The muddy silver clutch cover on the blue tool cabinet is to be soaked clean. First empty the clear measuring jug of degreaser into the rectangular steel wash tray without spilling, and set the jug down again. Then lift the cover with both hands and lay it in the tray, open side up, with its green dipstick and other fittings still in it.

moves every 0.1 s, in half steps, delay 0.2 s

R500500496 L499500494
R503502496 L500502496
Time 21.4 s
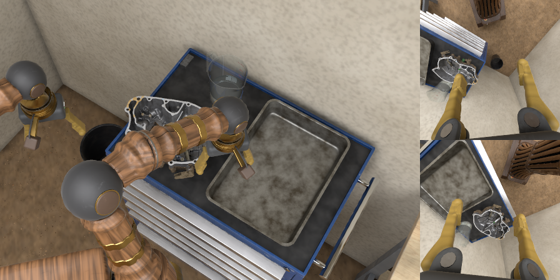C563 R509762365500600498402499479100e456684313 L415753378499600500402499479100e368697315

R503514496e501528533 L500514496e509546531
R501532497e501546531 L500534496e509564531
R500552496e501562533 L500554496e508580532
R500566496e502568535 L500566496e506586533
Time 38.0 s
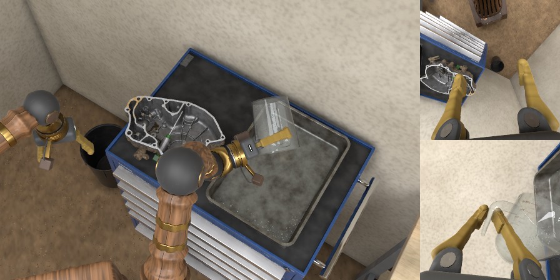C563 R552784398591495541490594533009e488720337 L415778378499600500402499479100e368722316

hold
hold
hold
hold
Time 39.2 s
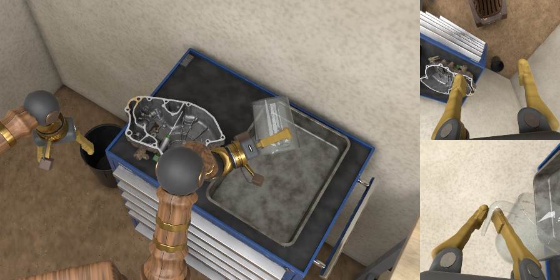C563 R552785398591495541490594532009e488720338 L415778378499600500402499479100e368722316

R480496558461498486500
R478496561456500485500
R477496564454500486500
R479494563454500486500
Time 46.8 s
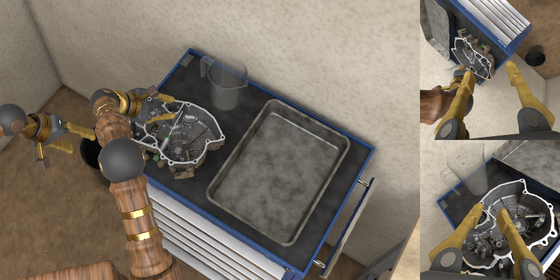C563 R475810429572563528504536407029e458733349 L420791394555582519421558478062e342731323

R486508442504540534500 L511532539515494451500
R486508442504538534500 L511532539517494451500
R487508444504538534500 L511532539517494451500
R487508444506538533500 L515536537518494452500
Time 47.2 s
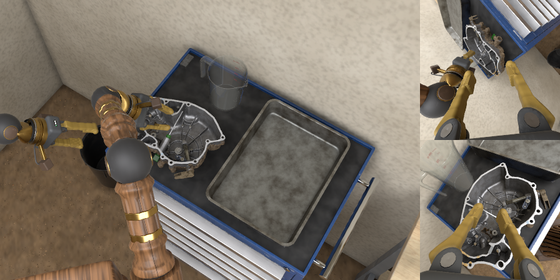C563 R473812420564575515478538410029e462729347 L423796401573563527440578482062e333743328

R485508445506538533500 L517540536516494453500
R486506447506538533500 L526556532516494453500
R487506448505536531500e540508513 L530566527515494456500
R489504456503528528500e535512516 L530566518513494464500
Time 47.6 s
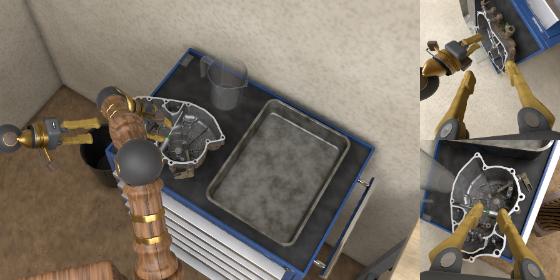C563 R470813411549587505450533420029e470724343 L426803408587536534466593489062e324772335

R492504468502522521500 L524554512510496472500
R496502479 L515532503
hold
L504502495
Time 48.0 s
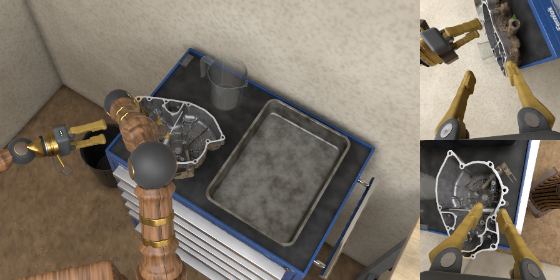C563 R468814405538593501435527429029e475722341 L430813412591518538484598493062e325792336

hold
hold
hold
hold
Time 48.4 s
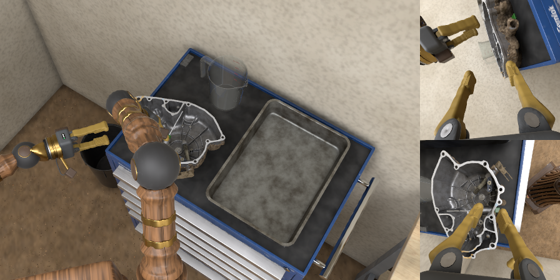C563 R468815404535594500432525431029e476722341 L430815412591514538487599495062e326798336

hold
L503494494
hold
L503494494
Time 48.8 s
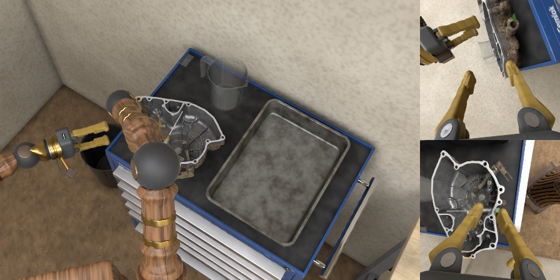C563 R468815404535594500432525431029e476722341 L431815412591514538487599495062e326798336

hold
hold
R500504496 L504506495
R500514496 L508520498
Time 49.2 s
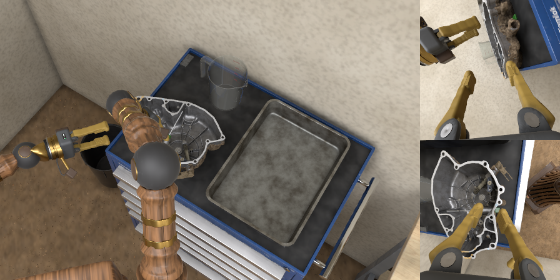C563 R468815404535594500432525431029e476722341 L431814412591514538487599495062e326798336

R500530496 L517542502
R500544496 L524558508
R500550496501498502500 L530566509
R500552496 L535564511
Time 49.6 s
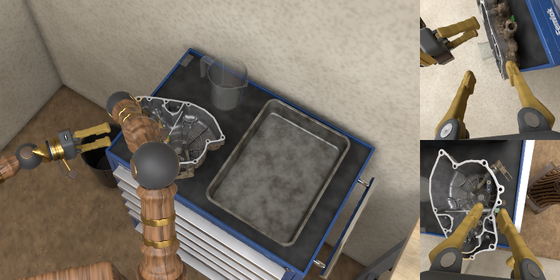C563 R467817404535594500432526431029e475723342 L432818413591514538487599495062e329802336

R500546496 L538552512
R500544496 L543536514
R501540497 L546520514
R501538497 L548510514
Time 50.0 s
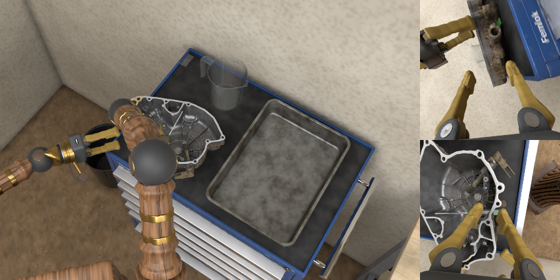C563 R467826404535594500432525431029e474726346 L438829415591514538487599495062e337809337

R501530497 L548506514
R500520496 L545504513
R500512496 L537502510
L528500506
